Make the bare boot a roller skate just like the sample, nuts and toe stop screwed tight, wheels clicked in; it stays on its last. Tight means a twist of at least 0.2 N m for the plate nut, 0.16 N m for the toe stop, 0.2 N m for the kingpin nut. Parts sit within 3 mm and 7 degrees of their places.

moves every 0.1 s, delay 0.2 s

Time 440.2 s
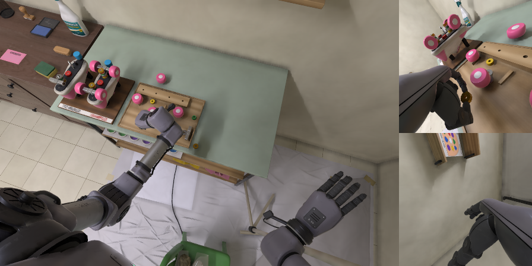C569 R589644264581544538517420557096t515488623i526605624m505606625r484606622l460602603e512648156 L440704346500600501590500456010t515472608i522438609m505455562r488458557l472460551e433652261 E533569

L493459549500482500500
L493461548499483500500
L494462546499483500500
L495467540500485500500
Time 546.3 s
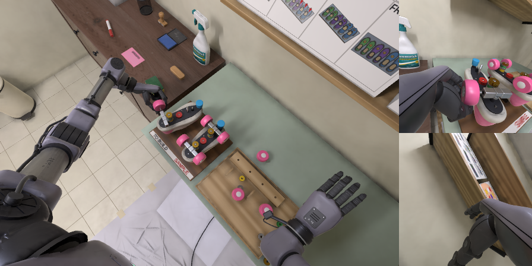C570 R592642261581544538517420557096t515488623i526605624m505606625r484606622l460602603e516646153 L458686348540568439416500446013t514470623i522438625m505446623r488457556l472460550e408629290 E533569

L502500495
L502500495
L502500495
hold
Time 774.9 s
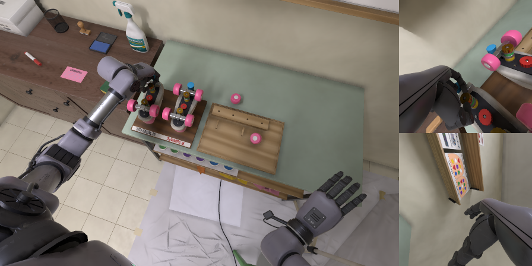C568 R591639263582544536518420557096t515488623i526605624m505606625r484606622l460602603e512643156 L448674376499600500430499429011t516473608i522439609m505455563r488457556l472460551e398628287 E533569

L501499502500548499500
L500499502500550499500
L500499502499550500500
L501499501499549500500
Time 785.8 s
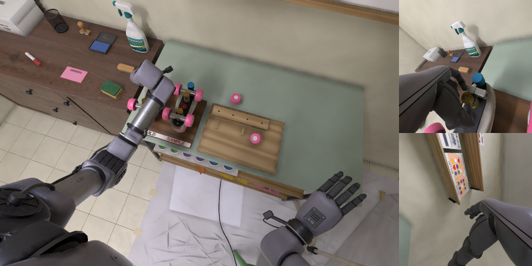C568 R591639263582544536518420557096t515488623i526605624m505606625r484606622l460602603e512643156 L447674376502600501575499434017t515476608i523431610m505456574r489460566l473463559e436639283 E533569

L501499499499452501500
L501499499499468501500
hold
hold
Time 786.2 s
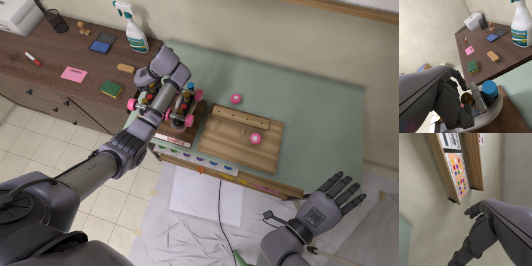C568 R591638263582544536518420557096t515488623i526605624m505606625r484606622l460602603e512643156 L448674375501600501600499492017t515476608i523432610m505456574r489460566l473463559e448631294 E533569

hold
Li500501500
Li499505500
hold
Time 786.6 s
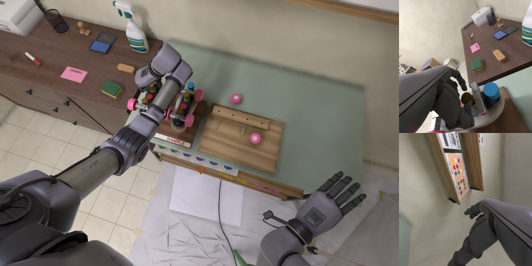C568 R591639263582544536518420557096t515488623i526605624m505606625r484606622l460602603e512643156 L448674375500600500600500493017t515476608i523432609m505456574r489460566l473463559e449631295 E533569

Li499505500
Li499505500
Li499505500
Lt501498499i500501499
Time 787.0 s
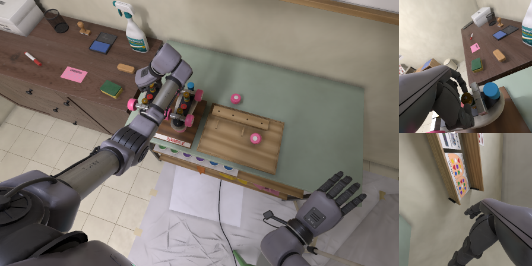C568 R591639263582544536518420557096t515488623i526605624m505606625r484606622l460602603e512643156 L447674375500600500600500493014t515476608i522439610m505456574r489460566l473463559e449631295 E533569

Lt501494498i500503497m500500498r500500499l500499499
Lt501492497i500505496m500500497r500500497l500500497
Li500507497m500500497
L500499500500502500500t500493498i499508497m500500497r500500497l500500498
L499499501500518500500m500500497r500500497l500500498
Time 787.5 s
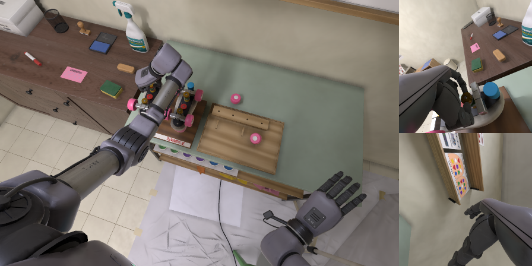C568 R591639263582544536518420557096t515488623i526605624m505606625r484606622l460602603e512643156 L448674375500600500600500493011t516473608i522438609m505456571r489460563l473463557e449631295 E533569

L499500501500538500500m500500497l500500498
L499500501500548501500m500500497r500500497l500500498
L499500501500551500500
L499500501500550500500m500500497r500499497l500499498
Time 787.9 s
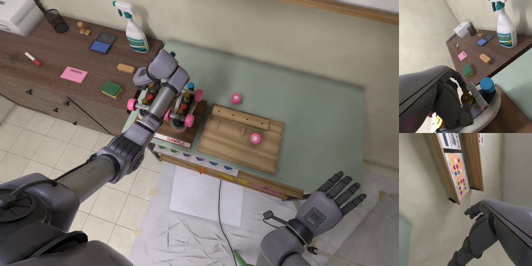C568 R591639263582544536518420557096t515488623i526605624m505606625r484606622l460602603e512643156 L447674375500600499585500448011t515473608i522438610m505456568r489460560l473463554e441638286 E533569

L500500502501551500500
L500500502501551499500m500500497r500499498l500499498
L500500501500550499500
L500500501500550499500
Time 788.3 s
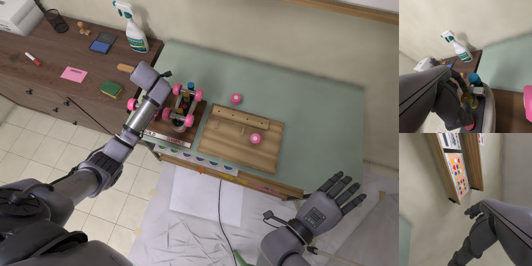C568 R591639263582544536518420557096t515488623i526605624m505606625r484606622l460602603e512643156 L447674376499600500526500404011t515473608i522438610m505456565r488459557l473462552e422640279 E533569

L501500501500550499500m500499499r500499499l500499499
L500499501500549499500
L500499501499549498500
L501499501499547498500
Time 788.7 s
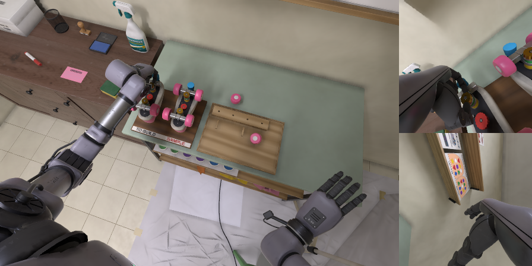C568 R591639263582544536518420557096t515488623i526605624m505606625r484606622l460602603e512643156 L448674377498600500453499412011t515473608i522438610m505455563r488458556l472461551e403633282 E533569

L501499501500546499500
L501499500500546499500
L500499500499546499500
L500499501499548499500
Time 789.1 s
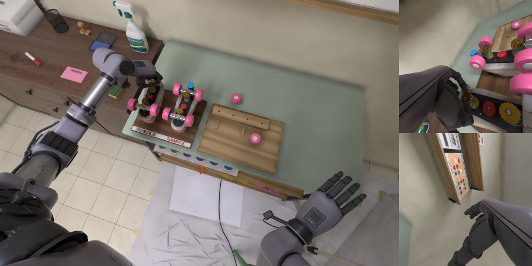C568 R591639263582544536518420557096t515488623i526605624m505606625r484606622l460602603e512643156 L449674377499600500407499464011t515473608i522438610m505455563r488457556l472460551e401625293 E533569

L500500500500549500500
L500500499500548500500
L500501498499545500500
L500500498498531500500
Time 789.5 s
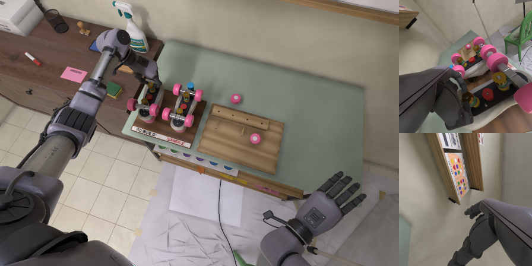C568 R591639263582544536518420557096t515488623i526605624m505606625r484606622l460602603e512643156 L449674377500600501406499535010t515472607i522438610m505455563r488457556l472460551e420617309 E533569

L500499498499514501500
hold
hold
L499500499499499500500t501496500l500499500
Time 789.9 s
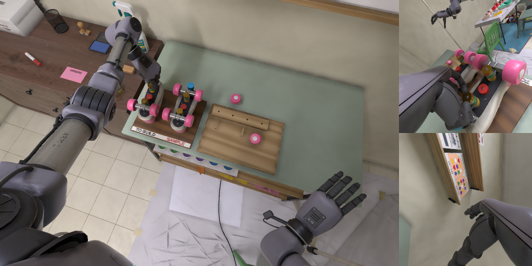C568 R591639263582544536518420557096t515488623i526605624m505606625r484606622l460602603e512643156 L449674377500600501420499560010t515472607i522439610m505455563r488457556l472460551e430610316 E533569

L499500499499495500500t501498500i500504498
L498501501500478500500t500500499i500499500l500501500
L497501501500461500500t500501499l500501500
L497501500500452500500t500501500i500499500
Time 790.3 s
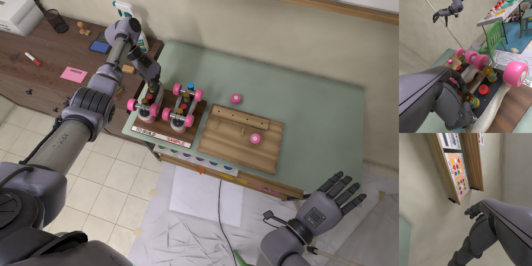C568 R591638263582544536518420557096t515488623i526605624m505606625r484606622l460602603e512643156 L449674377499600501412499547010t515472608i522438610m505455563r488457556l472460551e425614313 E533569

L499500501500451499500t500502501
L499499501500451498500t500503500i500499499
L499499500500452498500t500505500i500495499m500500502r500501502l500500501
L500500499500453499500t500503500i500494499m500501506r500501505l500501504
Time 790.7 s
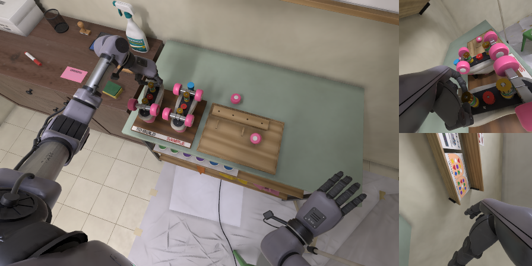C568 R591639263582544536518420557096t515488623i526605624m505606625r484606622l460602603e512643156 L448674377498600500403498477014t515474608i522436610m505455563r488457556l472461551e404623297 E533569

L500500500501454499500t500500501m500502507r500501505l500501505
L500500500501453499500i500499500m500501507r500501506l500501505
L499500499501453500500m500500505r500501505l500501505
L499500499501451500500m500500504r500501504
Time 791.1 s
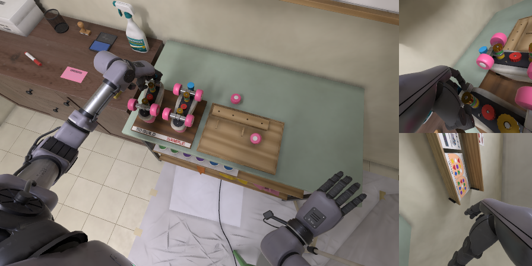C568 R591639263582544536518420557096t515488623i526605624m505606625r484606622l460602603e512643156 L448674377500600499441499419018t515476608i523430609m505457570r489459561l473462556e400630284 E533569

L500500500501450500500r500501503
L500500500501449501500i500501500m500500501
L500500499500450501500r500500501
L501500498500449501500
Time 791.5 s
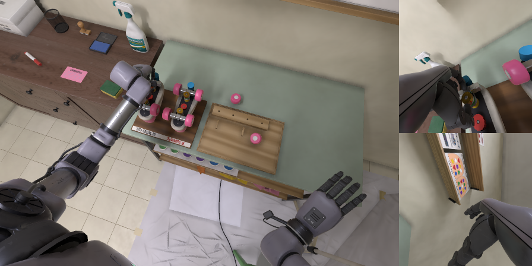C568 R591639263582544536518420557096t515488623i526605624m505606625r484606622l460602603e512643156 L447674377500600499510499401017t515476608i523431609m505457574r489460566l473463559e416639279 E533569

L501500499500449501500
L501500499500450501500
L501499499500449501500
L502499499500449501500
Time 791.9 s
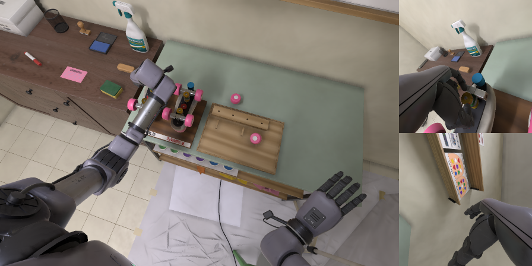C568 R591639263582544536518420557096t515488623i526605624m505606625r484606622l460602603e512643156 L447674376501600500576499435017t515476608i523432609m505457574r489460566l473463559e437639284 E533569

L502499499499453501500
L501499499499471501500
hold
L500501499500498501500
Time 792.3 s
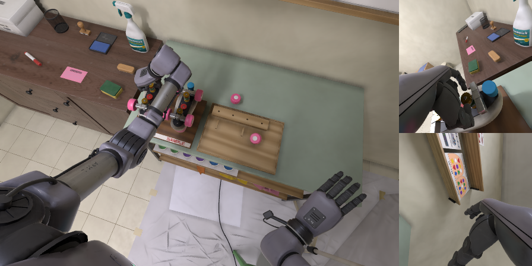C568 R591638263582544536518420557096t515488623i526605624m505606625r484606622l460602603e512643156 L448674375501600500600499492017t515476608i523432609m505457574r489460566l473463559e449631295 E533569

L500500500
hold
hold
hold
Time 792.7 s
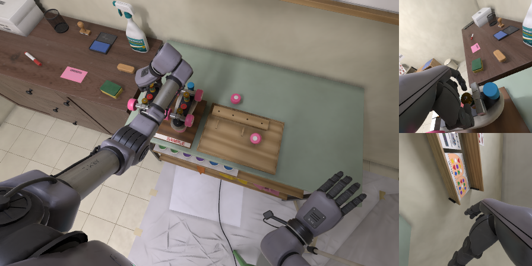C568 R591639263582544536518420557096t515488623i526605624m505606625r484606622l460602603e512643156 L447674375500600500600500494017t515476608i523432609m505457574r489460566l473463559e449631295 E533569

Lt501497500i500503500
Lt501496500i500504500
Lt500496500i499504500
Lt500502500i500504500
Lt500502500i500504500
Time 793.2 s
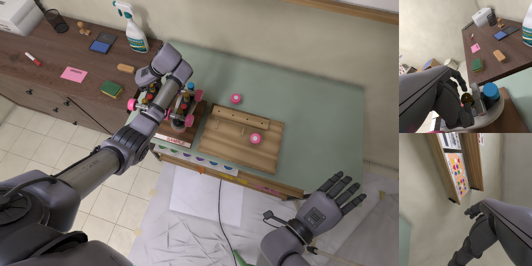C568 R591639263582544536518420557096t515488623i526605624m505606625r484606622l460602603e512643156 L448674375500600500600500493013t515474609i522435609m505457574r489460566l473463559e449631295 E533569

Li499505500
L500501500499512500500t500498499i500501499
L500501501499532499500t501495498i500502498m500500498r500500498l500500498
L499501500500547499500t501494498i500503497m500500497r500500497
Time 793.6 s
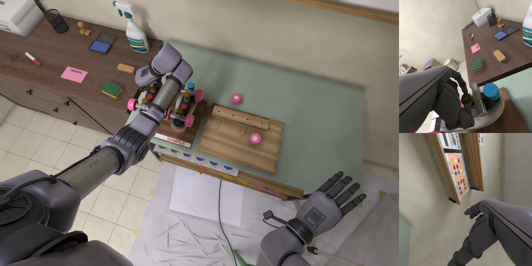C568 R591639263582544536518420557096t515488623i526605624m505606625r484606622l460602603e512643156 L447674376500600500599500487013t515475608i522439610m505457574r489460566l473463559e448632294 E533569

L498500500501551500500t500495499i500504498m500500497r500500497l500500497
L498500501501552500500t500495499i500505498m500500497r500500497
L499500502501552499500m500500497r500500497l500500498
L500500502501551499500m500500497r500500497l500500498
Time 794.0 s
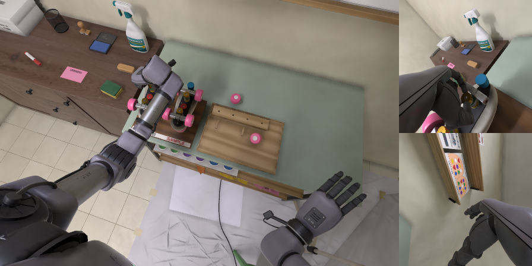C568 R591639263582544536518420557096t515488623i526605624m505606625r484606622l460602603e512643156 L447674376500600499564500423011t516473608i522439608m505457570r489460563l473463556e433640282 E533569

L500500502500552499500m500500497r500500497l500500498
L500500502500552499500t499495498m500500497r500499497l500499498
L500500502500552499500
L500500502500551499500m500500497r500499498l500499498
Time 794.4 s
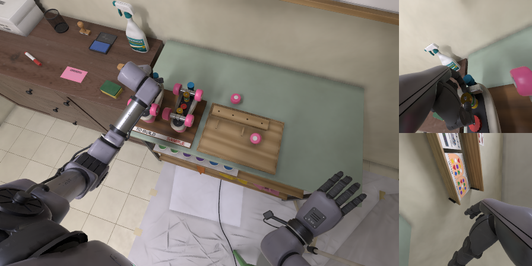C568 R591639263582544536518420557096t515488623i526605624m505606625r484606622l460602603e512643156 L448674377499600499491499400010t517473608i522439609m505457567r489460559l473462554e412638279 E533569

L500500502500550498500r500499498l500499498
L499500501500548498500m500499498
L499499501500547498500r500499499l500499499
L500498502500537498500
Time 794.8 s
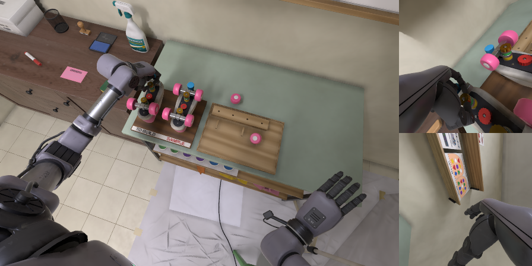C568 R591639263582544536518420557096t515488623i526605624m505606625r484606622l460602603e512643156 L448674377499600499426499433011t517473608i522438609m505456564r488458556l472461552e399628287 E533569

L500498502500517499500
hold
L500499502500501499500t498493498i499508497m500499499r500499500
hold
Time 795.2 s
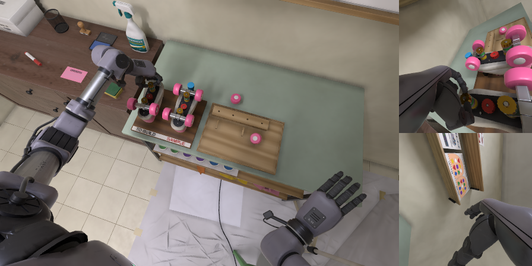C568 R591639263582544536518420557096t515488623i526605624m505606625r484606622l460602603e512643156 L448674376500600500408500461011t517473608i522438609m505456563r488458556l472460551e400624293 E533569

hold
Lt499492497
hold
hold
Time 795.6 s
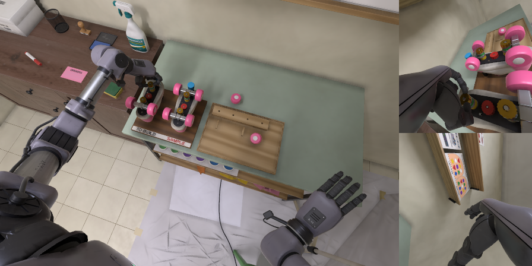C568 R591639263582544536518420557096t515488623i526605624m505606625r484606622l460602603e512643156 L448674377501600500408500462011t515473608i522439609m505455562r488457556l472460551e400624293 E533569

L500499502500508500500
L500499503500520500500
L501499503500527500500
L502499502500528500500
